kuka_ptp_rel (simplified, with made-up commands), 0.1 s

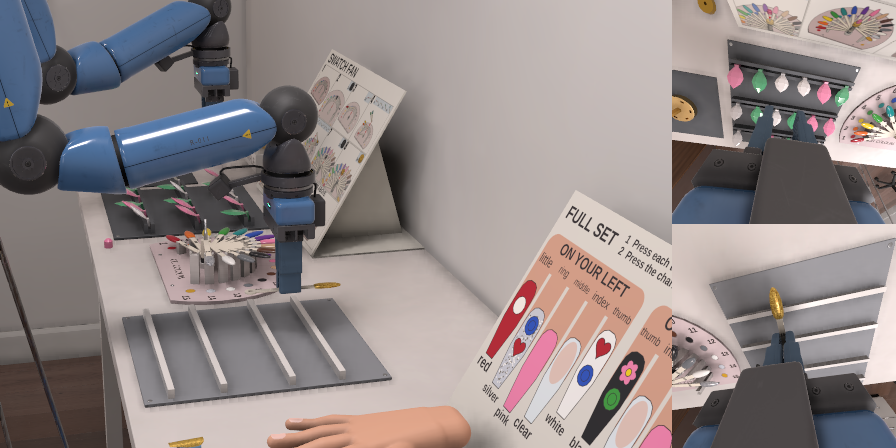R joints 2 5 98 0 -102 0, 469 -226 70, 0 0 -100, -2 -100 0, 7. L joints 22 13 100 0 -112 -22, 472 375 134, 1 0 -100, 0 -100 0, 31. Torso joints 758. Base. Camera 148 -1572 594, 26 92 -31, 96 -27 1

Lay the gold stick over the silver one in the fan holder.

R: PTP_REL {A1 -1.91, A2 -0.55, A3 2.56, A4 -0.07, A5 -1.82, A6 8.04}
R: GRIP(0.0)
